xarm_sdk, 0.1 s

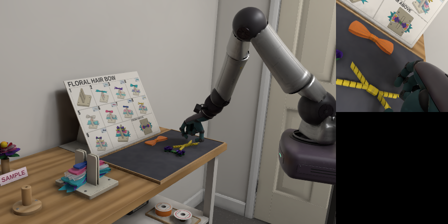R 488 -159 24, 0 0 -100, 88 -47 0, 25, tips 16 19 106, 16 74 107, 7 43 74, -10 40 66, -21 39 60. Base. Camera 246 1155 489, 25 -94 -25, -96 -27 5
arm.set_servo_cartesian([488.5, -159.4, 23.9, 180.0, 0.0, 61.7])
arm.set_gripper_position(219)
arm.move_thumb(16.2, 19.1, 105.9)
arm.move_index(16.4, 74.2, 107.3)
arm.move_middle(6.7, 43.4, 74.2)
arm.move_ring(-9.9, 40.1, 65.8)
arm.move_little(-21.4, 39.2, 60.0)
base.move(0.0, 0.0, 0.0)

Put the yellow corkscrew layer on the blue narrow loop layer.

arm.set_servo_cartesian([488.3, -159.0, 21.3, 179.9, 0.0, 61.6])
arm.set_gripper_position(220)
arm.move_thumb(16.1, 18.9, 105.9)
arm.move_index(16.0, 74.1, 107.2)
arm.move_middle(6.7, 43.5, 74.3)
arm.move_ring(-9.9, 40.2, 65.6)
arm.move_little(-21.2, 39.2, 60.1)
base.move(-0.1, -0.2, 0.0)
